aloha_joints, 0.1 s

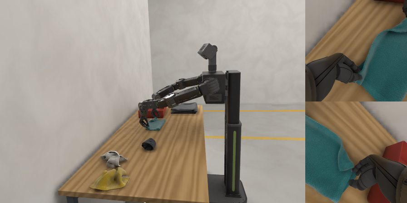R joints 77 36 -99 72 79 -66 44, 562 -210 42, -50 3 -86, 86 -6 -50, 20, tips 13 23 105, 18 56 105, 3 55 105, -10 55 102, -23 56 92. L joints 70 4 -79 36 76 -70 17, 606 36 39, -51 0 -86, -82 28 49, 0, tips 13 -33 106, 19 -45 106, 4 -43 107, -10 -39 102, -23 -40 92. Torso joints 746. Base. Camera 162 1840 676, 20 -95 -22, -98 -20 -6
[1.215, 0.067, -1.383, 0.626, 1.333, -1.214, 0.293, 0.00, 0.013, -0.033, 0.106, 0.019, -0.045, 0.106, 0.004, -0.043, 0.107, -0.010, -0.039, 0.102, -0.023, -0.040, 0.092, 1.340, 0.630, -1.720, 1.262, 1.381, -1.156, 0.764, 0.25, 0.013, 0.023, 0.105, 0.018, 0.056, 0.105, 0.003, 0.055, 0.105, -0.010, 0.055, 0.102, -0.023, 0.056, 0.092, 0.746, 0.000, 0.000, 0.000]

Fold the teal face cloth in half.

[1.215, 0.067, -1.383, 0.626, 1.333, -1.214, 0.293, 0.00, 0.015, -0.053, 0.098, 0.017, -0.034, 0.102, 0.004, -0.036, 0.104, -0.010, -0.039, 0.102, -0.023, -0.040, 0.092, 1.343, 0.633, -1.719, 1.265, 1.383, -1.159, 0.763, 0.33, 0.013, 0.020, 0.105, 0.018, 0.059, 0.105, 0.003, 0.059, 0.105, -0.010, 0.059, 0.102, -0.023, 0.061, 0.092, 0.746, 0.000, 0.000, 0.000]
